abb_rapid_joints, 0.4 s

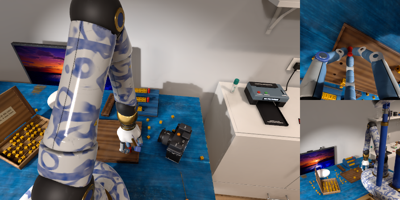R joints 13 33 -1 137 3 10 -106, 358 -71 46, 0 0 -100, 0 100 0, 12, tips 0 -14 147, 12 7 147, -12 7 147. Torso joints 589. Base. Camera -78 -167 731, 73 3 -68, 7 -100 3
MoveAbsJ [12.9,33.5,-0.6,136.8,3.1,9.9,-106.4], vmax, fine, tool0;
g_MoveTo 12.1;
Set_thumb [0.0,-14.4,147.1];
Set_index [12.2,6.8,147.0];
Set_middle [-12.0,6.8,147.2];
Set_torso [588.6];
Set_base [0.0,0.0,0.0];

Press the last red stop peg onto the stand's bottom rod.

g_MoveTo 0.0;
Set_thumb [0.0,-5.2,143.1];
Set_index [-0.2,-0.3,140.2];
Set_middle [0.7,-0.2,140.5];
